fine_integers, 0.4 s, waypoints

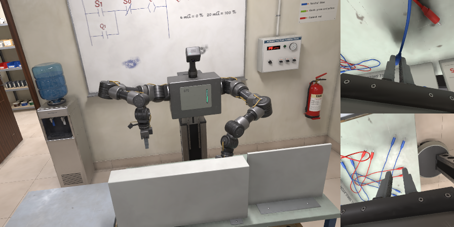R 400 -360 212, 0 0 -100, -100 0 0, 24. L 626 42 72, 34 -29 -89, 66 75 0, 10. Base. Camera 1724 -261 960, -92 4 -39, 8 99 -9
39964,-35967,21172,22167,-22251,19,2376,62579,4213,7195,9494,25266,-2216,1046,0,0,0

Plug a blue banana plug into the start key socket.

39950,-35996,21187,22171,-22253,24,2377,61488,-2300,20992,9190,24511,-2525,35,-5,-1,-4
